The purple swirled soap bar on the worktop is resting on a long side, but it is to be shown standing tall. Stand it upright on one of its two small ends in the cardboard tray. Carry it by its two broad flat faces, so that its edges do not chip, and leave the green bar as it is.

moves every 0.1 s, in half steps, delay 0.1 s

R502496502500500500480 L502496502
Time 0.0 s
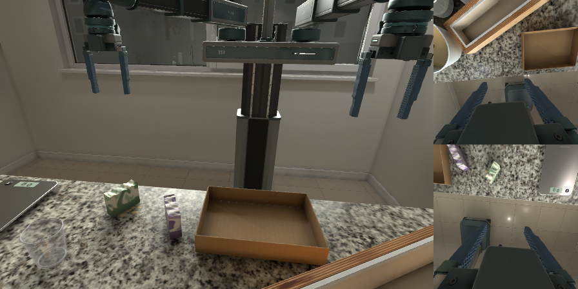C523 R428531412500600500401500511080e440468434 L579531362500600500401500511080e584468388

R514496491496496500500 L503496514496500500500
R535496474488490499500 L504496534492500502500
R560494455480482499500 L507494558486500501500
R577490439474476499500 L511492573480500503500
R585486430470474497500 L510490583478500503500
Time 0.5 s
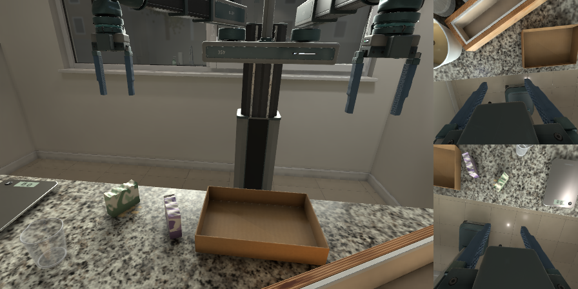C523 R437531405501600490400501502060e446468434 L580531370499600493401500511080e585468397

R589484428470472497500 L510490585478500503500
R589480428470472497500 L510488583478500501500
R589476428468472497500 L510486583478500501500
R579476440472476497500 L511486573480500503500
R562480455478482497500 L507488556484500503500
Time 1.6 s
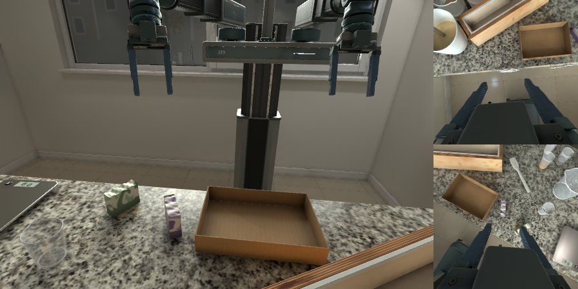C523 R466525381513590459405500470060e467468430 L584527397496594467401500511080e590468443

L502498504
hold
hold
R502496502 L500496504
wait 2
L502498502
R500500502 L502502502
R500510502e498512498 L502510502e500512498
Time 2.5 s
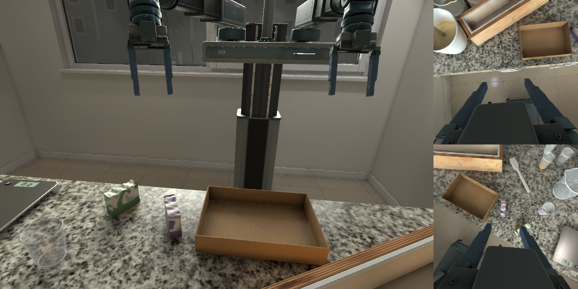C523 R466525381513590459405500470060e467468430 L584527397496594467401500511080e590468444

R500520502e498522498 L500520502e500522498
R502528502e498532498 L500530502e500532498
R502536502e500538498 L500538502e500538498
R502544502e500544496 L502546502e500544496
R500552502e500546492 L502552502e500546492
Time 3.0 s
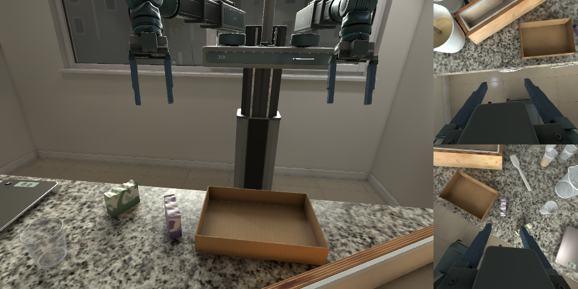C523 R466531381513590459405500470060e467475430 L584534397496594467401500511080e590475443

R500556502e500546490 L502558502e498546490
R500556502e500546492 L500556502e498546492
R502552502e500546496 L500554502e500546496
R502550504496500498500e500546500 L500552504e500546500
R502552504e500546498 L502554504e500546498
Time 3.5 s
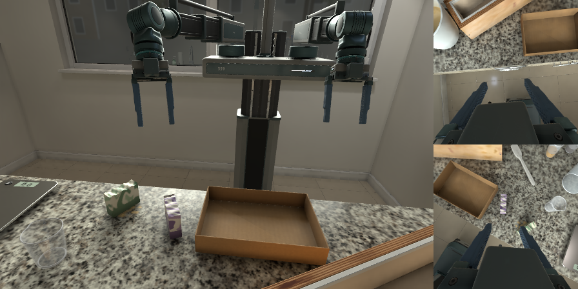C523 R466544381512591461405500470060e467487429 L584547397496595469401500511080e590487442

R500552502e498546496 L502554502e500546496
R500552502e500546496 L500554500e500546496
R500552502e500546498 L500554502e500546496
R500552502e500546498 L500554502e500546498
R500552502e500546498 L502554502e500546498
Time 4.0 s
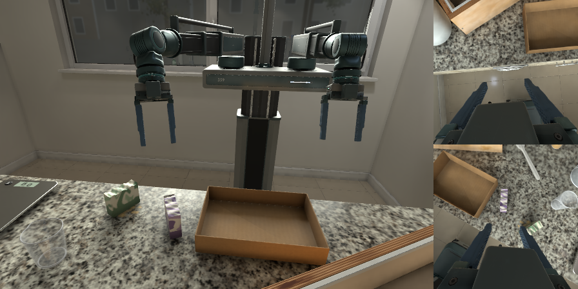C523 R466557381512591461405500470060e467500429 L584559397496595469401500511080e590500443

R502552502e500546498 L502554502e500546498
R502550502e500546500 L502554502e500546498
R502552502e500546498 L500554502e500546498
R500550502e500546498 L500552502e500546498
R500550502e500546498 L500552502e500546498
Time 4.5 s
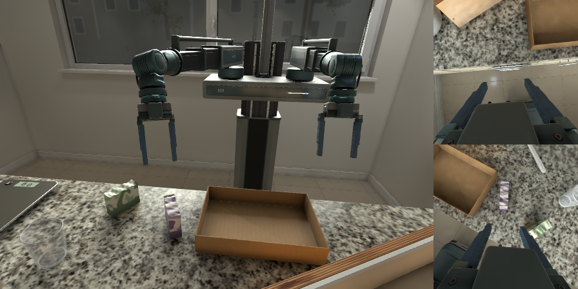C523 R466569381512591461405500470060e467512429 L584572397496595469401500511080e590512443

R500552502e500546498 L500554502e500546496
R500550502e500546498 L500552502e500546498
R502552502e500546498 L500554502e500546496
R502552502e500546498 L502554502e500546496
R500548502e500546500 L502550502e500546498
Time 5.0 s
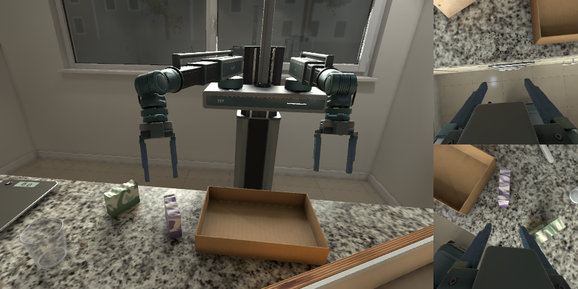C523 R466582381512591461405500470060e467525429 L584584397496595469401500511080e590525443

R500542502e498546504 L502544502e500546504
R500530502e500538506 L500532502e500538504
R502518502e500524502 L500520502e500524502
R500506502e500510500 L500506502e500510498
R500498502
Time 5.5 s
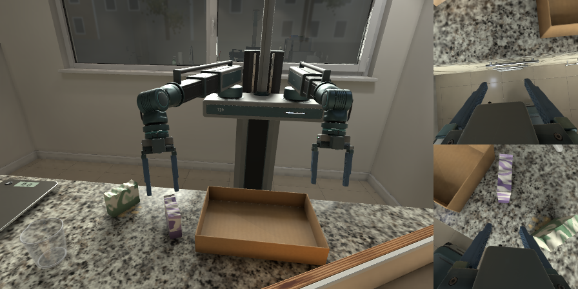C523 R466592381513590459405500470060e466535430 L584594397496594467401500511080e590535444

hold
hold
hold
R517496473500498500500
R533496441
R542496416500496500500
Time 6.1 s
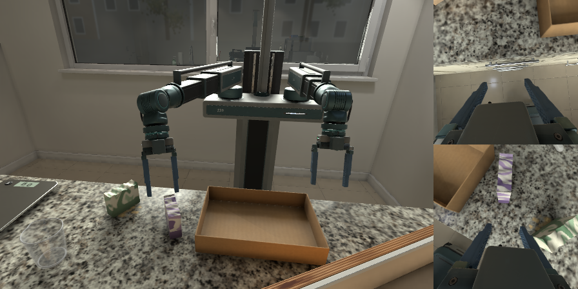C523 R467592379513590459405500469060e467535428 L584594397496594467401500511080e590535444

R540496410500496500478
R531496425
R520496449
R511496474
hold
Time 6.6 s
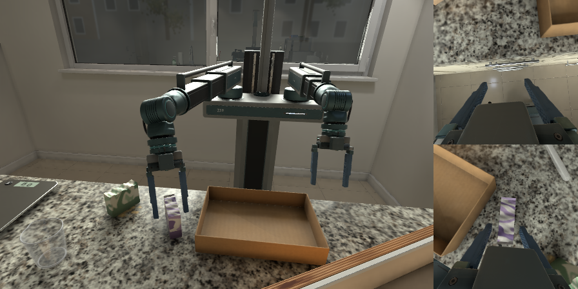C523 R476592359514590460405500467052e473535409 L584595397496594467401500512080e590535444

hold
R500496502500500500481
hold
hold
hold
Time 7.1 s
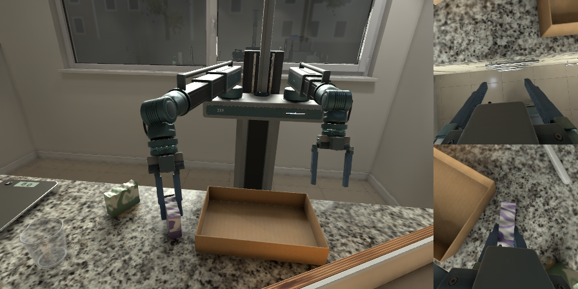C523 R476592358514590460405500467026e473535408 L584595397496594467401500511080e590535444

hold
R500496502500500500490
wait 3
R500486500490500498500
R502474500480500493500
R502462500470500489500
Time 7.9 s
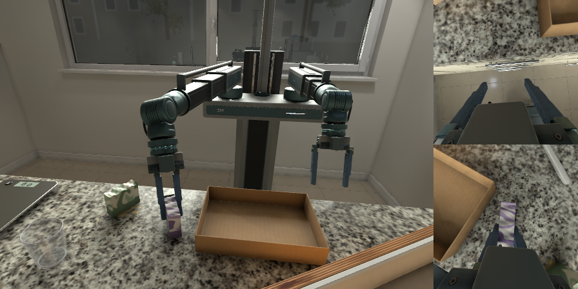C523 R476592358515589458406500467026e473535409 L584595397496594467401500511080e590535444

R502454498469502487500
R504452498473508479500
R504456500481514471500
R504462500490516465500
R506468500496516464500
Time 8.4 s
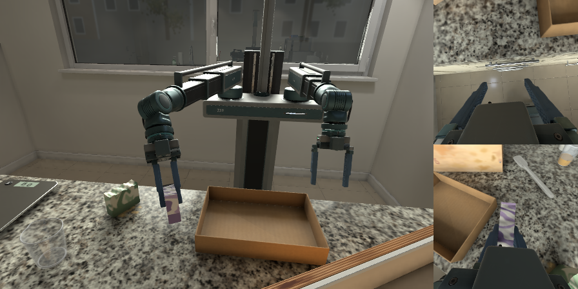C523 R477582358525574438404509472026e469535420 L584595397496594467401500511080e590535444

R508472500500516464500
R512472501502514464500
R516474501506512464500
R520474503508512462500
R522476503510512464500
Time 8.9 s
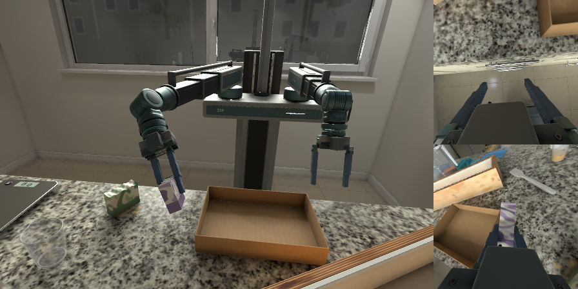C523 R479576357539564434409540485026e463535422 L584595397496594467401500511080e590535444

R526476503510512464500
R528476501512510464500
R532476501514510465500
R534478502516510465500
R536480502518508465500
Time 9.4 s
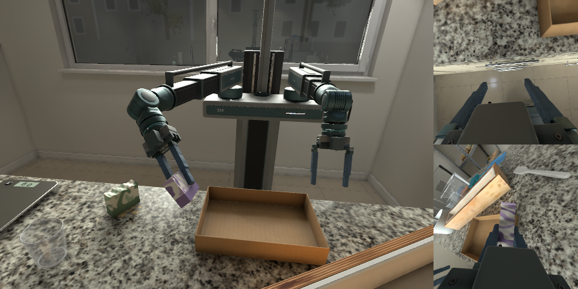C523 R486571357552556435426567500026e462535421 L584595397496594467401500511080e590535444

R536480502520506467500
R536480502519506469500
R540482502521508469500
R540482504523506469500
R542484502523506469500
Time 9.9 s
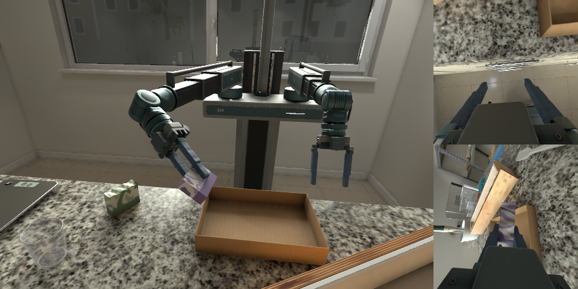C523 R495567357563550441450585518026e464535418 L584595397496594467401500511080e590535444

R540484502525506471500
R542486502527506473500
R540486502527504473500
R542488502529504473500
R540488502531504475500
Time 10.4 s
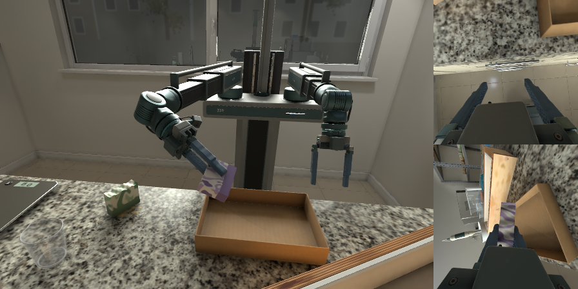C523 R506564357573546449474587541026e468535413 L584595397496594467401500511080e590535444

R538490502531504477500
R538490502531504477500
R536492502533502479500
R536492500533502481500
R532494499533504483500
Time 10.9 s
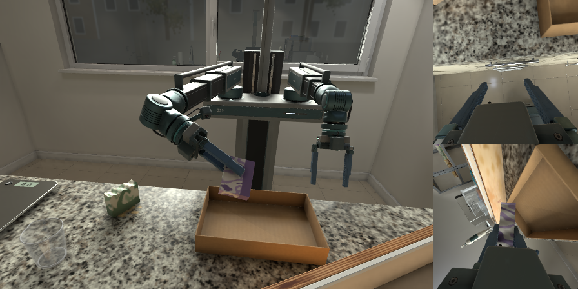C523 R516563357580543459493575566026e472535407 L584595397496594467401500511080e590535444

R532494501535504484500
R530496501537504486500
R528496499537504486500
R524496501537504488500
R522494501537502488500
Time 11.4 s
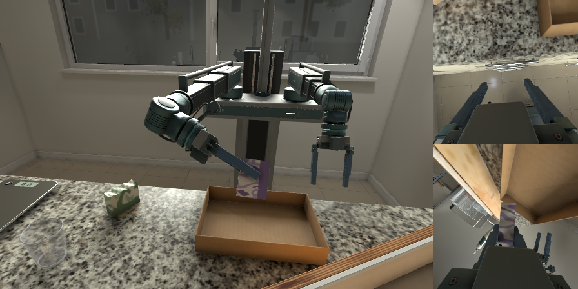C523 R524563357585543470505550587026e476535400 L584595397496594467401500511080e590535444

R520494501537502490500
R516496499537504490500
R512496501538504492500
R510496500536504494500
R506496500530502495500
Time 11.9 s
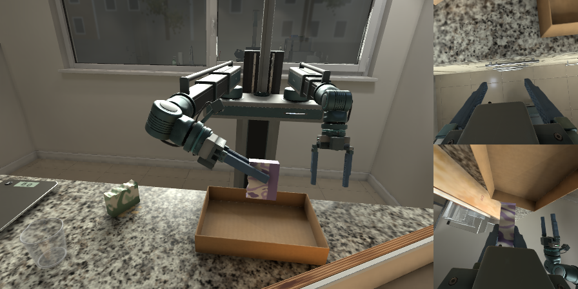C523 R529563356589543482511517598026e478535392 L584595397496594467401500511080e590535444

R502494502522502497500
R500494502512500499500
hold
R500496502500500500500
hold
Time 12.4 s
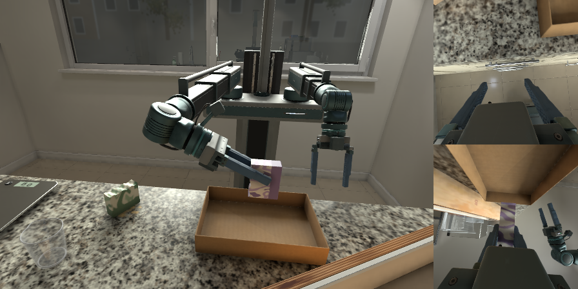C523 R530563356590543489512499599026e478535388 L584595397496594467401500511080e590535444

hold
hold
R500494502
R500494504
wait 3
R500498502 L500500502
R500508502e500514500 L500510502e500514496
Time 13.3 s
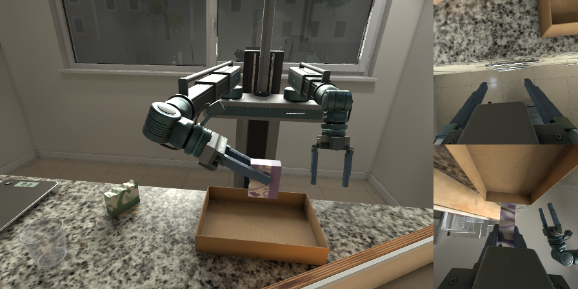C523 R529562356590543489513500599026e478535388 L584595397496594467401500511080e590535444

R500526502e500530500 L500528502e500530496
R502542502e502542500 L502544502e500542494
R502552502e504546498 L502554500e500546490
R500554502e504546498 L500556502e498546490
R500550502e502546498 L500554502e498546492
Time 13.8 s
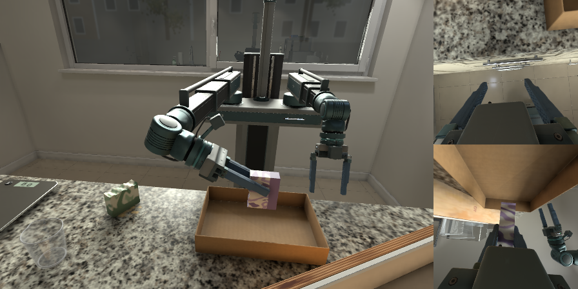C523 R530571357589543489513500599026e478543388 L584603397496595468401500511080e590543443

R500548502e500546498 L500554502e500546496
R500542502e500546500 L500548502e500546498
R500530502e496544500 L500538502e500544506
R500514502e496526500 L500520502e500526504
hold
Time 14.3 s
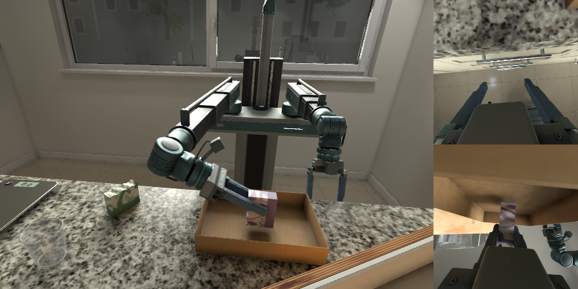C523 R529583356590543489513500599026e478556388 L584615397496595468401500511080e590556443

hold
hold
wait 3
R500498502 L502500502
R500500502 L502502502
R500502502 L500504502
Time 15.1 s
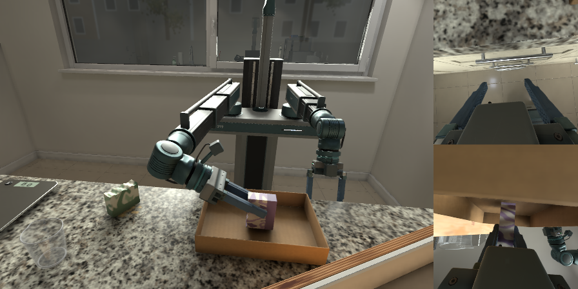C523 R529584356590543489513500599026e478557388 L584616397496594467401500511080e590557444

R500502502 L500504502
R500504502 L500506502
R500504502 L500506502
R500504502 L500506502
R500496502e500496500 L500494500e500496498
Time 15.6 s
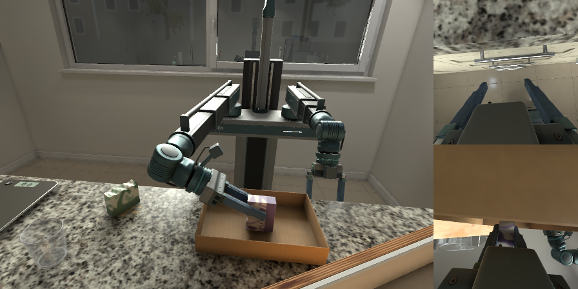C523 R529585356590542489513500599026e478559388 L584618398496594467401500511080e590559444

L500492500
hold
hold
hold
R502496502500500500514
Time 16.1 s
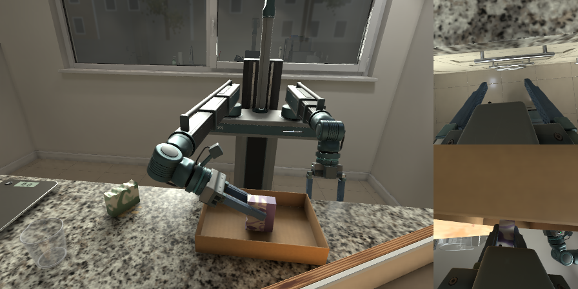C523 R529585356590543489513500599026e478558388 L584618397496594467401500511080e590558444

hold
hold
hold
hold
hold
R488490503500500496520
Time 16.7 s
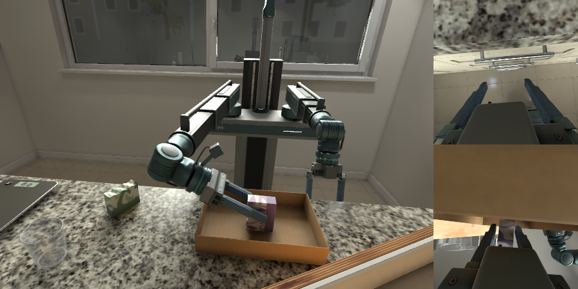C523 R530585356590543489513500599040e478558388 L584618398496594467401500511080e590558444

R470478507498500492500
R448464508497500484500
R429454511497500480500
R417448512497500476500
R415444514497500476500
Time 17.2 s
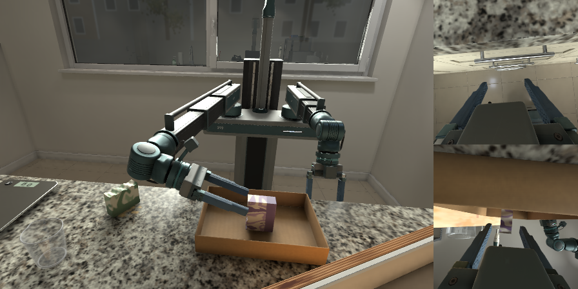C523 R517578358594531488513500599060e467558389 L584618397496594467401500511080e590558444

R423446512497500476500
R433452511497500480500
R454464508497500486500
R478480505
hold
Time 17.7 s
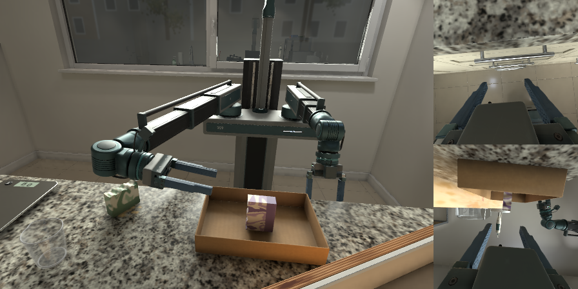C523 R500568360598515487513500599060e448558392 L584618397496594467401500511080e590558444

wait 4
R504494500
hold
R502496502500500500500
hold
hold
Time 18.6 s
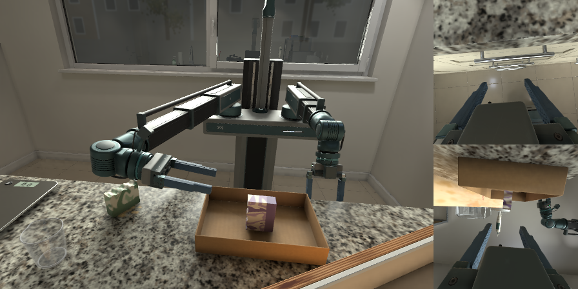C523 R501568360598514487513500599060e448558391 L584618397496594467401500511080e590558444

hold
hold
hold
hold
hold
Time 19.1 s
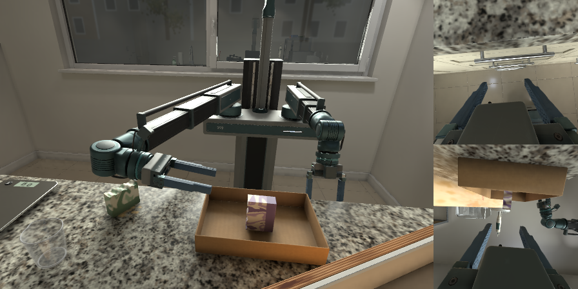C523 R500568360598514487513500599060e448558392 L584618397496594467401500511080e590558444

hold
